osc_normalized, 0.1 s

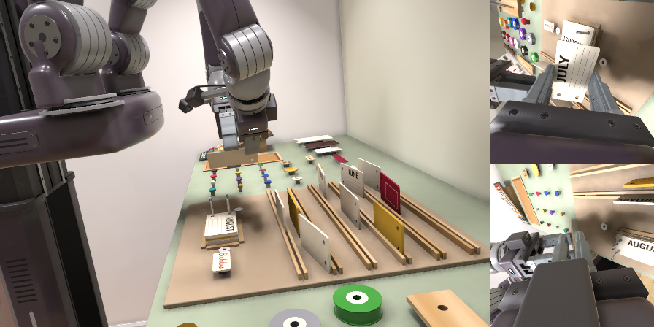R 331 -118 157, 2 70 -71, 0 -71 -70, 14. L 294 -77 134, -2 -71 -70, 2 70 -71, 55. Base. Camera 275 -832 292, 5 97 -23, 99 -9 -12

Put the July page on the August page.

[0.017, -0.044, -0.002, -0.056, -0.042, 0.054, 0.69, 0.000, -0.010, 0.001, 0.018, 0.040, 0.014, -0.09, 0.000, 0.000, 0.000]
